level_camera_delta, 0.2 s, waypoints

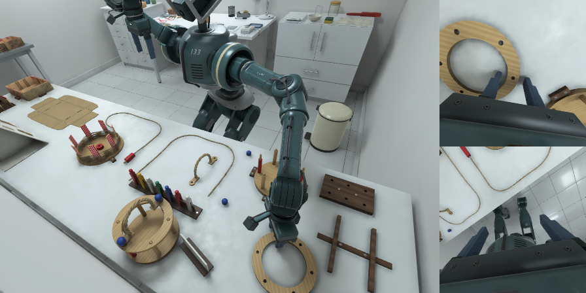R -326 303 899, 0 100 0, -65 0 76, 110. L 116 608 264, 0 100 1, -13 0 99, 46. Base. Camera 1407, -5 69 72, 100 7 0

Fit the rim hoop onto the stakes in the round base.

R500500500 L499507500500500500500 B500500500
